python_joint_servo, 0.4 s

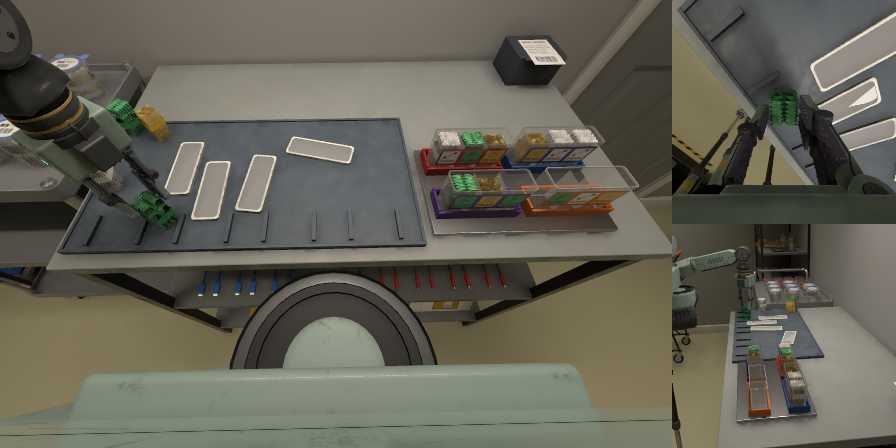R joints -112 105 69 115 67 102 -68, 479 309 87, 0 0 -100, 86 -51 0, 38. Torso joints 570. Base. Head -1 60. Camera 223 -1 433, 50 -1 -87, -2 -100 0
arm.servo_j([-1.947, 1.830, 1.196, 2.015, 1.170, 1.783, -1.193])
arm.gripper.move(0.038)
torso.move(0.570)
base.move(0.000, 0.000, 0.000)
head.move(-0.019, 1.046)

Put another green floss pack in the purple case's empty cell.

arm.servo_j([-1.945, 1.843, 1.180, 2.006, 1.152, 1.794, -1.196])
arm.gripper.move(0.036)
